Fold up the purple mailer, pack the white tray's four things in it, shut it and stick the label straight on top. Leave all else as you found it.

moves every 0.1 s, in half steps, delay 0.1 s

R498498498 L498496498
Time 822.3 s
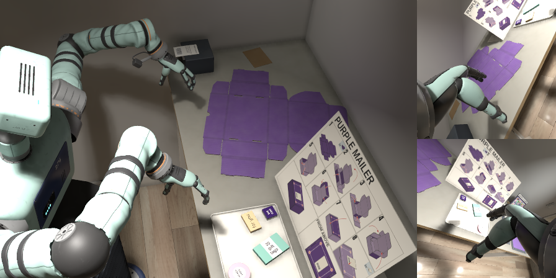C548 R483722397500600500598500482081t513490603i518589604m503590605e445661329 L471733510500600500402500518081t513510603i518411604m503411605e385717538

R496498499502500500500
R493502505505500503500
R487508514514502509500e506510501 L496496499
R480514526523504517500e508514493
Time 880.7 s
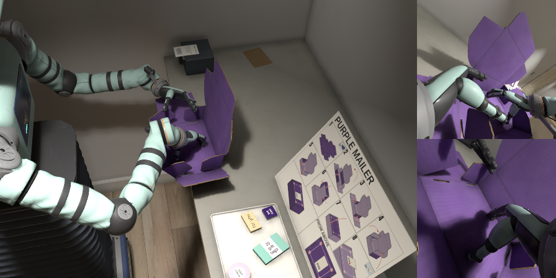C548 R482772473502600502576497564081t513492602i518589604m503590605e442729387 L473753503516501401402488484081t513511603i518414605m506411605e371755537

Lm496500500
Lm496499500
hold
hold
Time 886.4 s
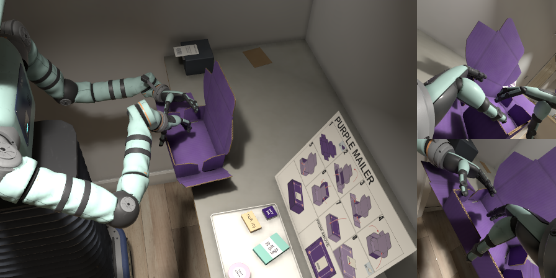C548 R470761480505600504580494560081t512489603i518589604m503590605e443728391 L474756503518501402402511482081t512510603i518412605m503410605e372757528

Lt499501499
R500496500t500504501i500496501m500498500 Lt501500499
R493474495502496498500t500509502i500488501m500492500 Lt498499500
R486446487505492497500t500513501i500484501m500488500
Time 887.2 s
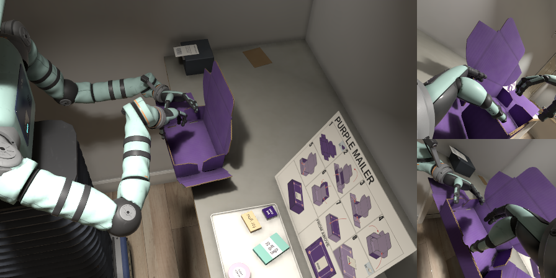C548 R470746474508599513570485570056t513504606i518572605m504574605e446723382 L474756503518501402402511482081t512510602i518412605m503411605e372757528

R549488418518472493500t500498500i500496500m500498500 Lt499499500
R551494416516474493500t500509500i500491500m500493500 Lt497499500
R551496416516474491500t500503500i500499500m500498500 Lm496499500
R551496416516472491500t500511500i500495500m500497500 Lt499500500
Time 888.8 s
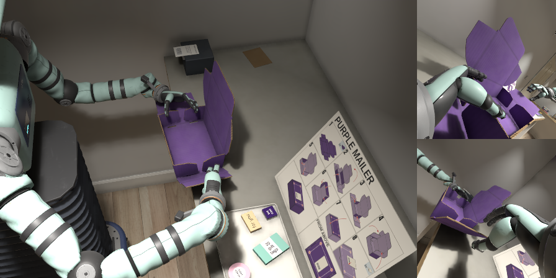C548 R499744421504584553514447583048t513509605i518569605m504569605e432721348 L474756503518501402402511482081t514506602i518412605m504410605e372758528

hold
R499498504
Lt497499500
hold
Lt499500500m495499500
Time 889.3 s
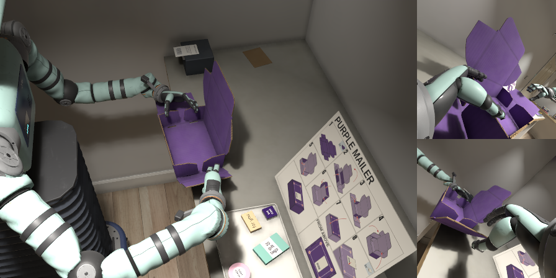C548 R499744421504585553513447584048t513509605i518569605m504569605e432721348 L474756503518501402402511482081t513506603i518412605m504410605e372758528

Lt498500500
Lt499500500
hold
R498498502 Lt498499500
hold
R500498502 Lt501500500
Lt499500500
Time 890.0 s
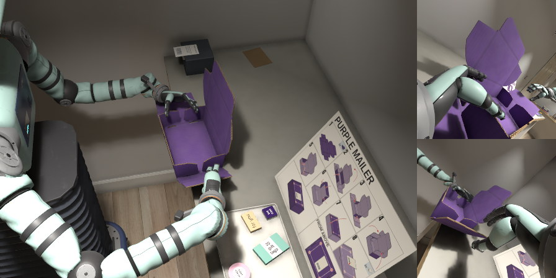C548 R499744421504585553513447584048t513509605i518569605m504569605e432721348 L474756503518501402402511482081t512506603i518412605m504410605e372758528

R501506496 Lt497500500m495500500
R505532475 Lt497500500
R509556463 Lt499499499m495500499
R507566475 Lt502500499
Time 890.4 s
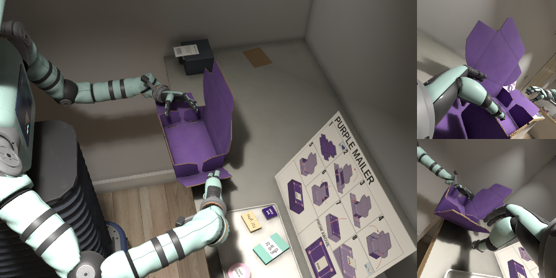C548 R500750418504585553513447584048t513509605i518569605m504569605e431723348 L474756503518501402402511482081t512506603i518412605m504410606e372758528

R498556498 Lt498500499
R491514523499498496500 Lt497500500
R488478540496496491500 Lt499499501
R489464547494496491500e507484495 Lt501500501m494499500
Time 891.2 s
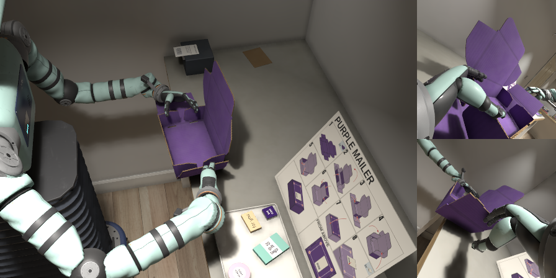C548 R497750429510586549504450587048t513509605i518569605m504569605e432724351 L474756503518501402402511482081t514505603i518412605m503410605e372758528

R485478554492494488500 Lt497501499
R487484556492494488500 Lt495501499
R487490556493492486500 Lt495501499m495499500
R487496556491490482500m500501500 Lt495501499
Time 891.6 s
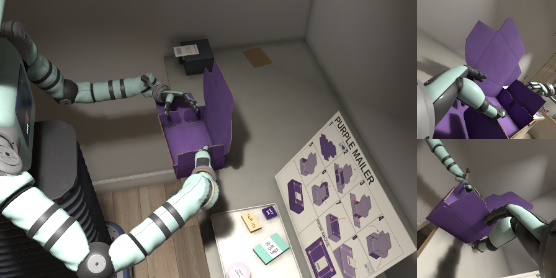C548 R495747440517588545495455589048t513509605i518569605m503569605e435723354 L474756503518501402402511482080t515505603i518412605m503411605e372757529

R489502553490490478500 Lm496499499
R492506551487488475500
R496512548483488472500
R501522545481490474500
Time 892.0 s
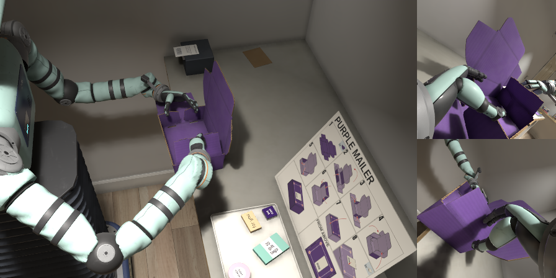C548 R493748451528587539480465592047t513509605i518567605m503570605e439723359 L474756503518501402402511482080t515504603i518412605m503411605e372757529

R502532541478494477500i500504501
R502540533475502481500
R502544523473510480500i500504500
R502546511474512478500
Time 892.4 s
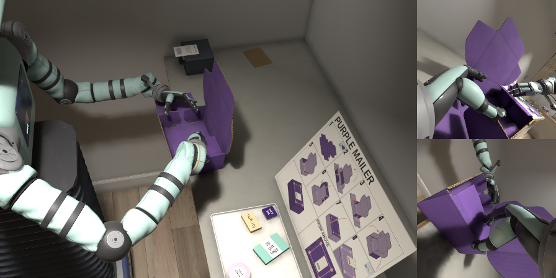C548 R494757459544587522475488596049t513509605i517570606m503570605e442723367 L474756503518501402402511482080t515504603i518412605m503410605e372757529

R504542503479510482500 Lm496499500
R502524498488506489500i501500500
Ri501499500
R500500498i501498500
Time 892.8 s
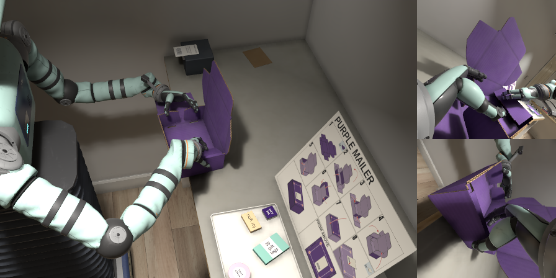C548 R495762459553584512479499598050t513509605i517572605m503570605e442724369 L474756503518501402402511482080t515504603i518412605m503410605e372757529

Lm497499500
Ri501497500
hold
hold
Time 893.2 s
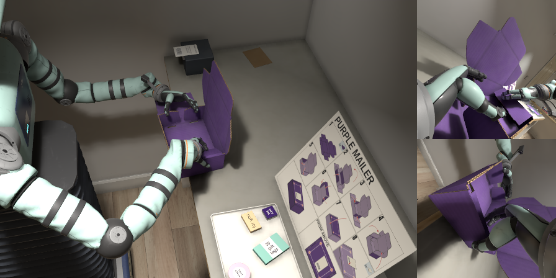C548 R495762459553584512479499598049t513509605i518571605m503570605e442724369 L474756503518501402402511482080t515504603i518412605m503410606e372757529

hold
Ri500497501
hold
R504504501495500503500t500505500i500499500m500494500 L498506500
R513512505485500511500t500510500i500501500m500489500 L496506499497500504500
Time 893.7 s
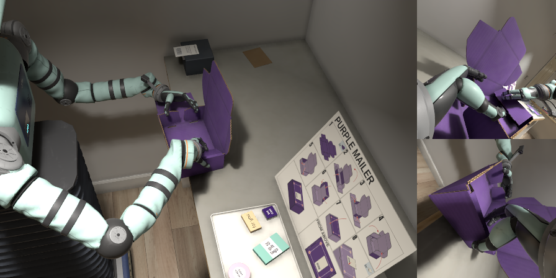C548 R495762459553584511479500598049t513509605i518570606m503570605e443724370 L474756503518501402402510482080t515504603i518412605m503410606e372757529

R517516505478500518500t500511500m500488500 L496506499
R509520504477500522500m500494500
R504518503479502522500t500506498i500494499m500500499 Lm496500499
R504516499485504524500t501507498i500493499
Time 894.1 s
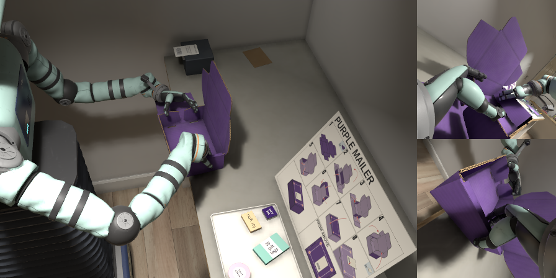C548 R497767459540591498479511597038t512516605i518571606m503560605e448719379 L474756503518500402402510482080t514504603i518412605m504410606e372758529

R502514498490504520500t501510498i500490499m500497499
R502510498495502513500m500495499 L498506500
R500506498t501509498i500494499m500494499
R501504496t502511498i500495499m500494499
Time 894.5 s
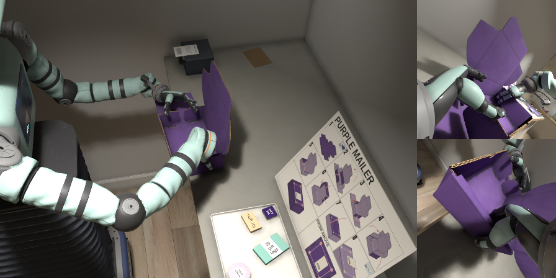C548 R497769458529595492479515597030t512519604i518562605m503561604e449717383 L474756503518500402402510482079t514503603i518412605m504411605e372758529

R501504496t502512497i500495499
R501504496t502512497i500495499m500495499 L498506500m495498500
R499502496508500502500t502513497i500495499m501494499
R499502496520500504500t502513497i500495499m501494499
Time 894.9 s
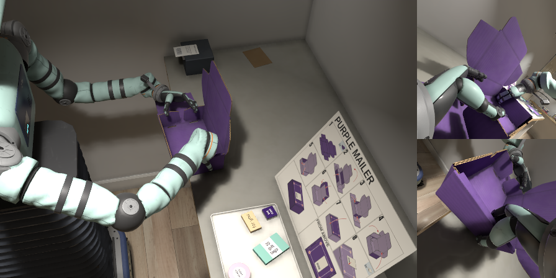C548 R498770457529595491479515597022t513523603i518558604m503557604e449718382 L474756503518500402402510482079t514503603i518412605m504411605e372758529

R501502496529500506500t502513497i499494500m500494499
R501500494531502506500t502514496i499494499m500493498
R501500494t503516495i500492498m500491497
R500500500492500498500t503516495i500491497m500490496 Lm495500499
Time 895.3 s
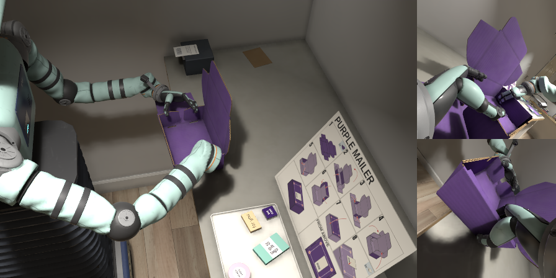C548 R498770457524597509479496598017t512526603i517556604m503556605e446722378 L474756503518500402402510482080t514503603i518412605m504409605e371758529

R499500506476500495500t503516495i500491497m500490496
R496500507471500492500t503516495i499491498m501490497 Lm495501500
R497498504t503518494i500492498 Lm495500500
R498498500508500502500t503519493i500492498m501492498
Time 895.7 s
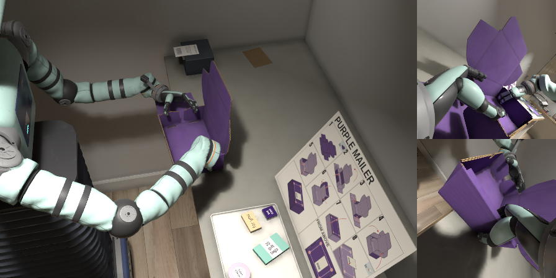C548 R498770456528596495479511597009t513529603i517550603m504551604e448719381 L474756503518500402402510482080t514504603i518412605m504410605e372758529

R498498498525500505500t503521492i500492497m500492497
R498498498531500506500t503521491i499492497m500492497
Rt504522490i499491496m500491496e492510490
R499500504492500498500t504522490i500489496m500489496
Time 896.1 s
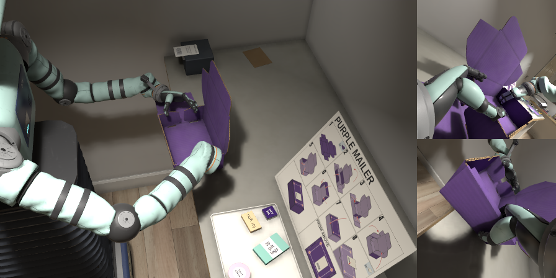C548 R498770456524597510479495598004t512532602i517549603m504550604e445722377 L474756503518501402402510482080t514504603i518412605m504411605e371758529

R499500506483500495500t504523490m500488495
Rt504524489i500488495
Rt504525488
R500500502t504523489i499490496m501490495
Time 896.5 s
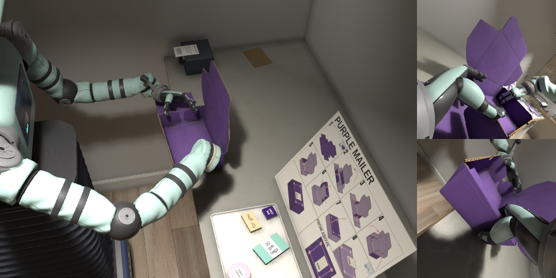C548 R498770456526597503478502598004t513532603i518548603m503549605e447720378 L474756503518500402402510482080t514504603i518412605m503411605e372757529

Rt504521490i499491496
R500500502500502498500t503517493i499494498m501493497 Lm495499500
R498502502503500484500t503514494i500496498m500494497
R496502501506500471500t502511496i500498499m500495498
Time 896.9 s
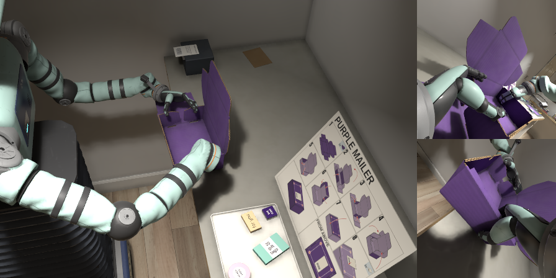C548 R498770456528596503479503598004t513532603i517548603m504549605e446720377 L474756503518500402402510482080t514504603i518412605m503410605e372757529

R496502501509500463500t502509497i500499499m500494497
R496502501512500462500t502507498i500499500m500494497
R498504502512498462500t502506498i500499500 Lm495500500
R502506502509498463500i500500501
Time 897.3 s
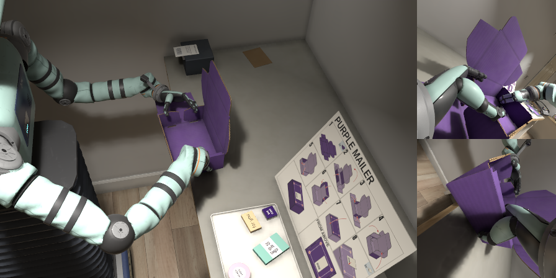C548 R498770456549587509479502598006t513531603i517549603m504549605e442725371 L474756503518500402402510482080t514504603i518412605m503410605e372757529

R504508503506500473500t501506498
R504514501503500484500t499506499m500496499
R504520501t498508498m500498500
R502524498m500499500
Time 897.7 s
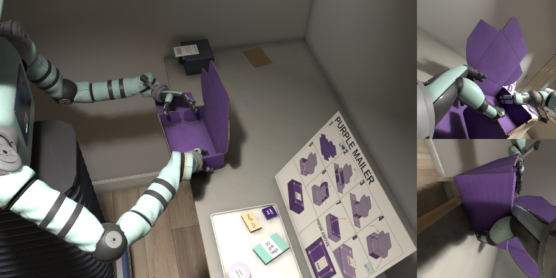C548 R499770457563577512479502598007t515529604i517549604m504548604e439729369 L473756503518500402402510482079t514503603i518412605m503410606e372757529

R502526498
R504528499504498491500 Lm497500499
hold
R505526497 Lm498499499
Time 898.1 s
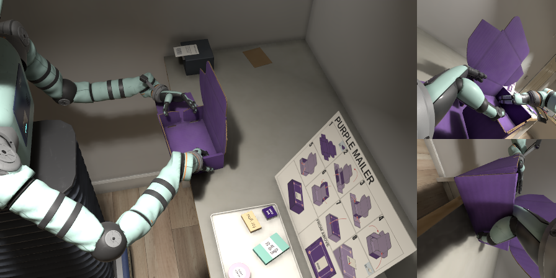C548 R498770457562577512479502598007t513529604i517549604m504548605e439729369 L473756503518500402402510482079t514503603i518412605m502411606e372757529

Rt501508497
hold
Lm498498499
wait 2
R504522499 Lt498490502i500505500m500505500
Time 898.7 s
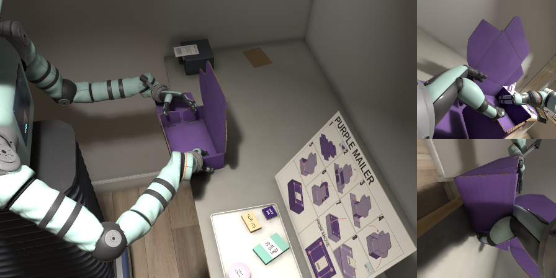C548 R498771457562577512480502598007t513528604i517549604m504548605e439729369 L473756503518500402402509482079t514503603i518412605m503411605e372757529

R504518501 L504502499t499491502i500511501m500511501
R504516503 L504484499i500511500m500513500
R503512505 L499462506t499496500m500512500
R502512502 L481460533t500497500i500507499m500510500
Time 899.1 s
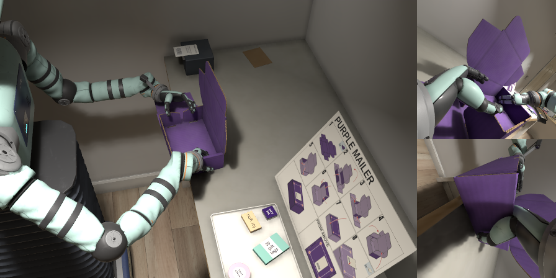C548 R498770457563577512479502598007t513528604i517549604m504548605e439729369 L473754503518500402402509482059t513495605i518424606m503422605e371757530

L464470560500500500500t500497499i500504499m500505500
Rt500508498 L453484574504496499500t500497500i500504500m500503500e457496532
R502514500502500492500 L450498578511494496500t500488499i500507500m500504499
L454516564518490493500t500499500i500501500m500501500
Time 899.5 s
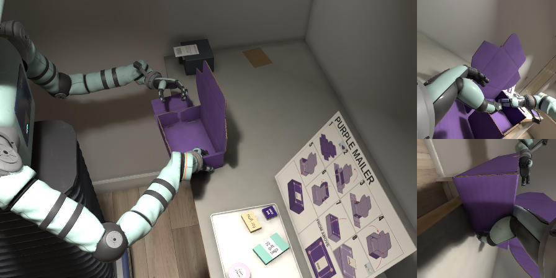C548 R498770457563577513479501598007t513529604i517549604m504548605e439729369 L466749514519502402402509481050t513492604i518429605m503429605e364756536

L462530547524484493500
L466538538528482493500i500498500
L468538536528482491500
L468538536528484491500
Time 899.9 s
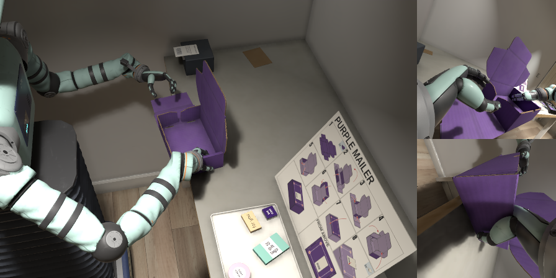C548 R498770457563577513479501598007t513529604i517549604m504548605e439729369 L457755526530518406405518473047t513490604i518431605m504430605e354757537

L466538536528484491500
L466538536528482491500
R502512500 L468538536528482491500
L469540535528482493500
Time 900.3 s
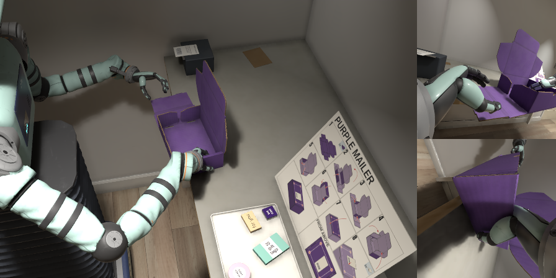C548 R498770457563577513479501598007t513529604i517549604m504548605e439729369 L449765535546536419412533465048t513491604i518431605m504430605e343758531

L471536533526484493500
L482520521515490495500
hold
L502500500
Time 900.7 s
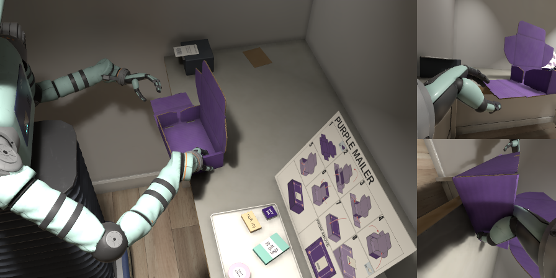C548 R498770457563577513479501598007t513529604i517549604m504549605e439729369 L444772541555545429417542463048t513491604i518431605m504430605e340759527

hold
L500506498
L491538492500496500500
L485570481500494500500e490506469
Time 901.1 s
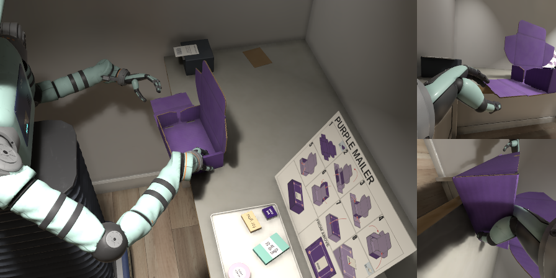C548 R498770457563577513479501598007t513529604i517549604m504549605e439729369 L444774541555545430417542462048t513491604i518431605m504430605e340760525

L492568460500494500500e484502476
L502544447502496500500e482500486
L507498463512504500500e482494517
L509456485521512498500e485486544
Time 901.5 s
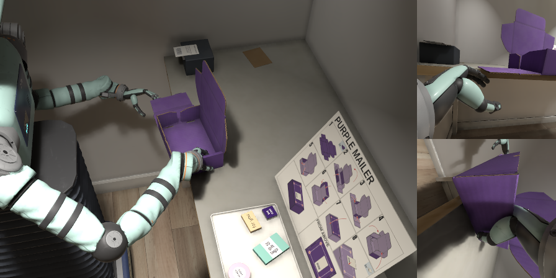C548 R498770457563577513479501598007t513529604i517549604m504549605e439729369 L443785533558545432419542459048t513491604i518431605m504430605e338760521

L508442502525520497500e497484555
L509448508527524495500e509484557
L513452507525524495500
L515454505525524495500
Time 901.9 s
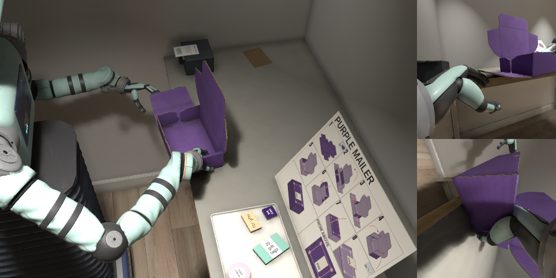C548 R498770457563577513479501598007t513529604i517549604m504549605e439729369 L445775532549558435416551482048t513491604i518431605m504430605e337756535

L516454503526526493500
L518456500524528493500i500499500
L521458496524528493500
L522458494524526493500
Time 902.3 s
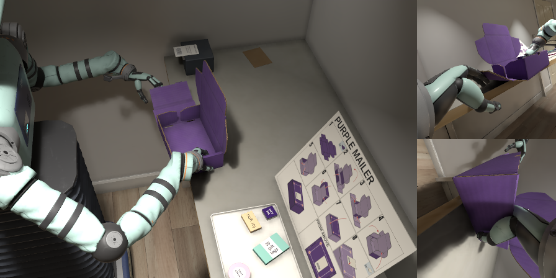C548 R498770457563577513478501598007t513529604i517549604m504549605e439729369 L448766533539568438417556509048t513491604i518431605m504430605e344752546

L524460491522526490500
L525462487522526490500
L528462483524526491500
L531462480525524489500i500498500
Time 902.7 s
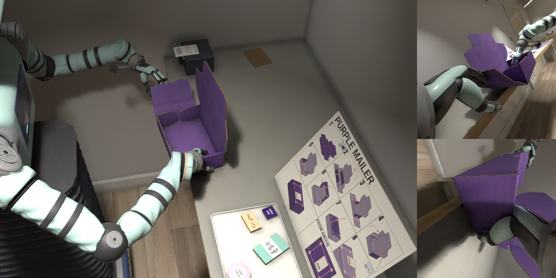C548 R498770457563577513478501598007t513529604i517549604m504549605e439729369 L452759531533575443425557532048t513491604i518431605m504430605e351748552

L534462472527520487500
L537464467527516485500
L538468463529514485500
L538472461530514484500
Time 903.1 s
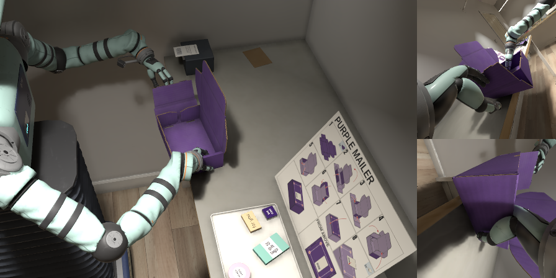C548 R498770457563577513479501598007t513529604i517549604m504549605e439729369 L461750525533584456438554557048t513491604i518430605m504430605e365743557

L539478459530514484500
L537482458530514484500
L531490459530514484500
L527500458529514486500e538500481
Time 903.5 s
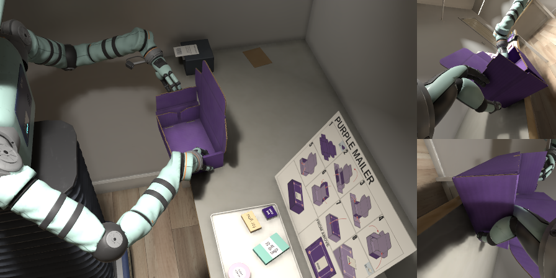C548 R498770457563577513479501598007t513529604i517549604m504549605e439729369 L469747517540588472452546575048t513491604i518430605m504430605e376741556

L525508458529514486500i501499500
L524512460529514486500
L526520462529512487500
L527530467530506492500i500497500
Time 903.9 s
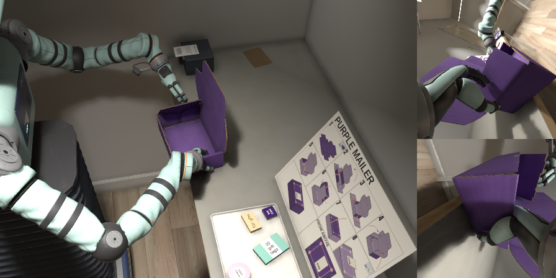C548 R498770457563577513479501598007t513529604i517549604m504549605e439729369 L474748510546587486463534587047t513491604i518432605m504430605e381741552

L524538472531498496500
L516542481533492498500i500497500
L508548491533488498500
L504546501531488496500
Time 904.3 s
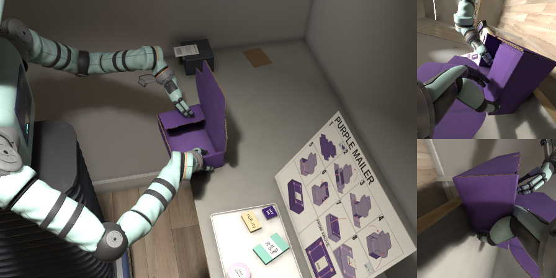C548 R499770457563577513479501598007t513529604i517549604m504549605e439729369 L479756504549587506465513593048t513491604i518430605m504430605e387742548

L502528502519494498500
L500510502506498499500i500501501
hold
Li500502501
